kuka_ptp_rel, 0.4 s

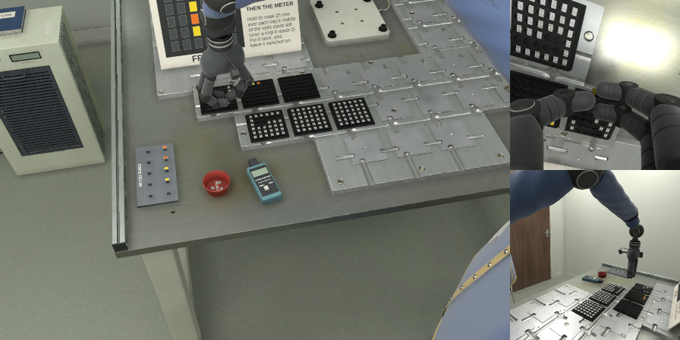R joints 120 22 -122 84 -73 30 91, 875 -135 79, 0 1 -100, 53 85 0, 0, tips 0 -11 159, 15 10 161, -15 8 160. Torso joints 509. Base. Camera 195 644 1046, 39 -50 -77, -82 -58 -3

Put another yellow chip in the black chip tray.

PTP_REL {A1 2.31, A2 6.46, A3 -4.47, A4 1.35, A5 0.51, A6 -0.07, A7 13.64}
GRIP(0.1)
